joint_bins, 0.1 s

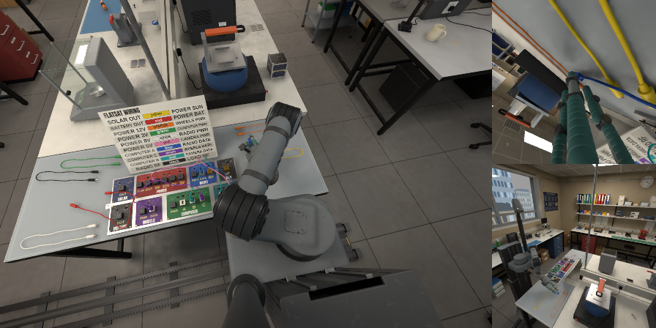R joints -71 106 83 124 118 101 -137, 543 36 898, 87 2 -49, -49 0 -87, 33. Torso joints 891. Base. Camera 4 158 1705, 46 -8 -89, -17 -98 0

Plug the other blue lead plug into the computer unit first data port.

132 121 128 126 133 124 133 66 128 128 128 128
